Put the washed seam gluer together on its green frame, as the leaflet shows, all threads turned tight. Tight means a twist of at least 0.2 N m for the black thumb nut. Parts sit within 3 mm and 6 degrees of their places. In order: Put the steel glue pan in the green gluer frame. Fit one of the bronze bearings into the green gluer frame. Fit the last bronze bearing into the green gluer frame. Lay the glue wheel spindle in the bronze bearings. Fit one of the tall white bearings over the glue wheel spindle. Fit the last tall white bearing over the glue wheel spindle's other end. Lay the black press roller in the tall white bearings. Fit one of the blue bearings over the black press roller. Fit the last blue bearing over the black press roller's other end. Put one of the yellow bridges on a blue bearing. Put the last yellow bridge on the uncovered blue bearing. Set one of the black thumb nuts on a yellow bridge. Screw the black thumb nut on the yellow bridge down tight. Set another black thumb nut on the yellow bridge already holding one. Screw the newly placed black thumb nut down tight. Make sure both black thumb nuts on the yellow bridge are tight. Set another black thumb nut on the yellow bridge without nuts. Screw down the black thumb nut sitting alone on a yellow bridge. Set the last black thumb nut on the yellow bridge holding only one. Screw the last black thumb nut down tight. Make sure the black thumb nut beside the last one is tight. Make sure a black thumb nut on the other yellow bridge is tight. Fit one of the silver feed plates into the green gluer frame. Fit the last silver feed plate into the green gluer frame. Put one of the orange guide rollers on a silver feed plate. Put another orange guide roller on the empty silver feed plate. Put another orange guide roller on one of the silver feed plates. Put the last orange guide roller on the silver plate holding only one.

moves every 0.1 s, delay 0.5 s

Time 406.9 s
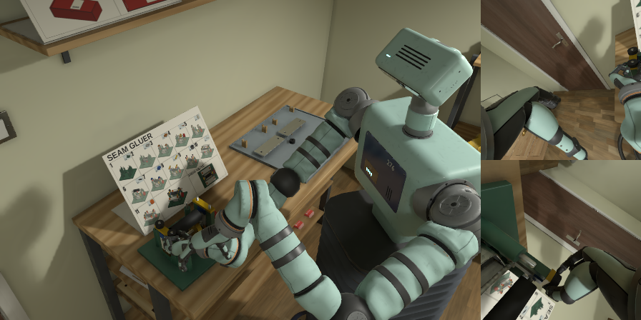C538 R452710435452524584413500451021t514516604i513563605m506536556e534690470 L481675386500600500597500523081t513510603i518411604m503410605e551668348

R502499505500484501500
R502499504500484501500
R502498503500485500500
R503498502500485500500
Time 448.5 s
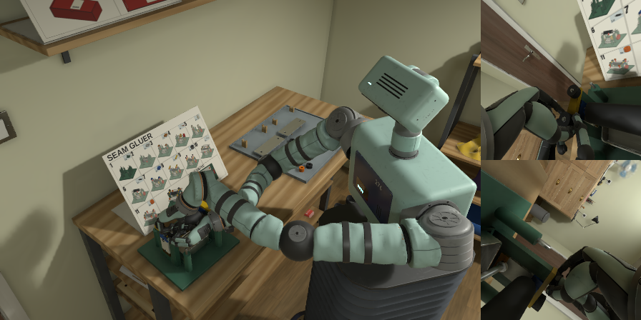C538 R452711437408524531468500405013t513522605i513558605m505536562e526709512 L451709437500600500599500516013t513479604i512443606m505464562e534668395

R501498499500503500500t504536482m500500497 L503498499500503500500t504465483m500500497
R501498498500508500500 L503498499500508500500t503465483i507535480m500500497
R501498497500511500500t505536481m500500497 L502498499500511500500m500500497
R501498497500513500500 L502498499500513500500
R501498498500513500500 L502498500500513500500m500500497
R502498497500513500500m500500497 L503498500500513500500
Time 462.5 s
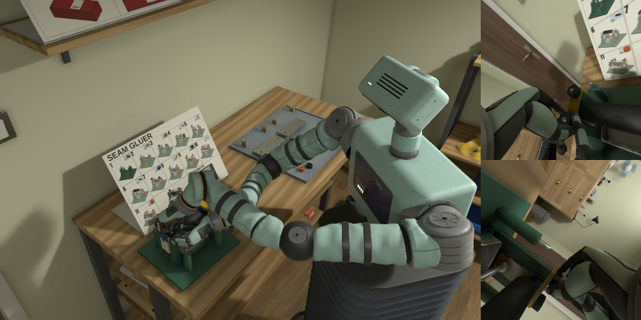C538 R452711437408524531468500405010t513523605i512555605m505536561e526708512 L451709437500600500599500516011t513478605i513445605m505463562e534669396

R501498498500510500500t505537480m500500497 L502498499500511500500m500500497
R501499497500513500500 L502498499500513501500
R502499496500513500500 L502498499500513501500
R503498497500513500500m500500498 L503498500500513500500t501463481m500500498
R503498497500513500500 L502498500500513500500
R502498496500514500500 L502498499500513500500
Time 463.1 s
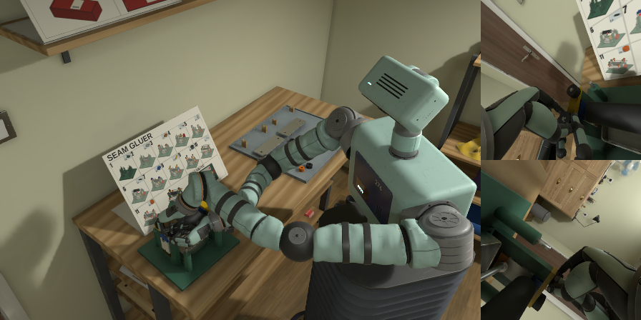C538 R452710437410524536463500407009t513524605i513555605m505536558e526710508 L451709437500600500599500511010t514476604i513445605m505463558e534670394

R502498496500514500500m500501498 L503498499500513500500t500463481m500499498
R502498496500514500500 L502498498500513500500
R503498495500513500500 L502498498501512500500
R505498494500508500500 L503498498501507500500
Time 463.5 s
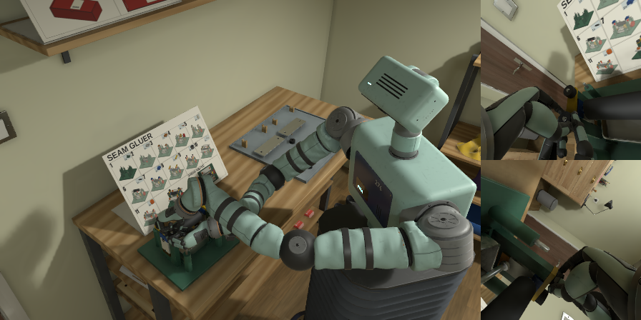C538 R451711437418524552446500416008t512524604i513554605m505536555e528713498 L451709437500600500600500491009t517476604i513446605m505463555e534671390

L503498498500503500500t497464481
R505498494
R505498494500501500500
Lt495464481i507535480
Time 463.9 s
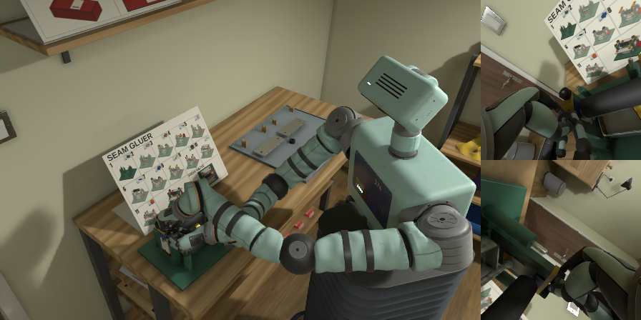C538 R450711438430524567431500428007t512526604i513554605m505537553e530713487 L451709437500600500596500472009t518476604i513446605m505462553e534672388

hold
hold
L503498497
L503498496
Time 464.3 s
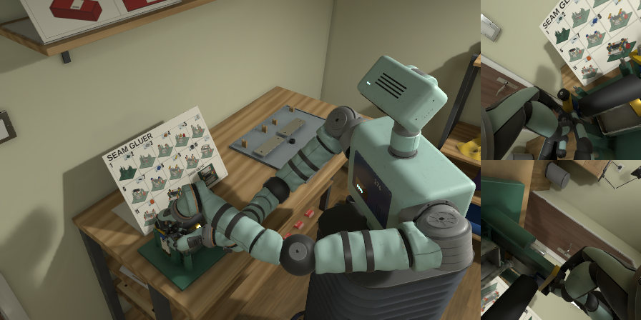C538 R450711438433524570428500431007t512526604i513554605m505537553e530712486 L451709437500600500595500468009t519475604i513446605m505462553e534672388

hold
Lt494465481i507536479
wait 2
R502498498500500500500 L503498498
hold
Rt506534482 L503498497500500500500t493465481
hold
R502498499500500500500 L502498498
hold
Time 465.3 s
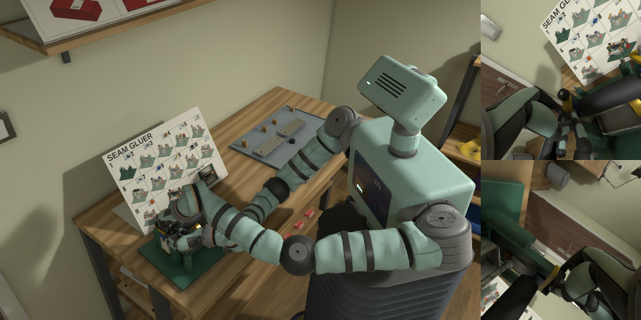C538 R450711438433524570428500431006t512527603i513553605m505537553e530712486 L451709437500600500595500468008t518475604i513446605m505462553e534672387

Lt493465482i507537478
Rt505532484
Lt497466482i505533479
L501498493
Rt503521491i505475488 Lt498476490i503523489
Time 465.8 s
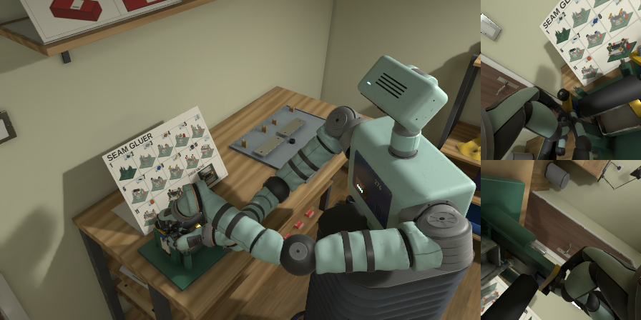C538 R450711438432524569428500430005t512527603i513553605m505537553e530713487 L451709438500600500595500468008t516475604i513446605m505462553e534672388

Rt501505498i501494498 Lt499494498i500506498
Rt500499500i500501500 Lt501501500i499498501
Rt500499500 Lt501502500i499497500
Rt500499500i500501500 Lt500502500i500499500
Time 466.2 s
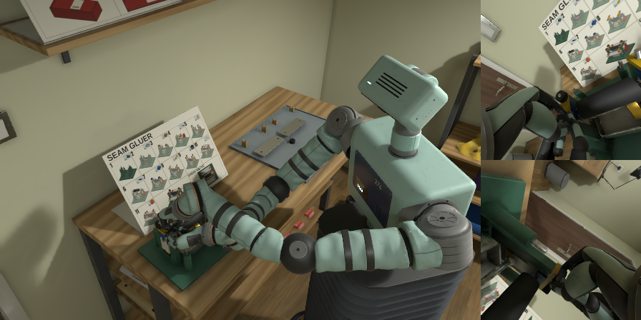C538 R450711439432524570428500430004t513529603i513553605m505538553e530712487 L451709439500600500595500468007t513475604i515448605m505462553e534672388

Lt498502500i500500499
R501498499t500494500i500506500m500500502 Lt498507500i500495500m500501502
Rt500492501i500506500m500497505 Lt497509500i499492500m500501505
Rt500491501m500500507 Lt497509500i498492500m500501506
